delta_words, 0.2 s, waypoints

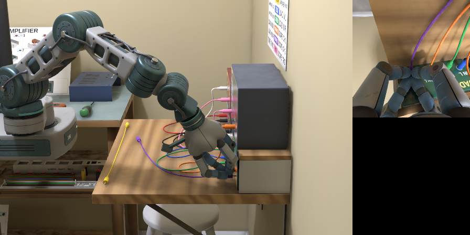R 119 557 1390, 50 84 19, 61 -50 62, 4, tips 0 -14 155, 13 0 155, 0 9 152, -9 0 152. Base. Camera 604, 0 29 96, 100 2 0

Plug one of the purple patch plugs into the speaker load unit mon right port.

R right 8 up 4 cw 1 tipright 5 close 4t500521486i468500476m500474480r526500480 B501500500
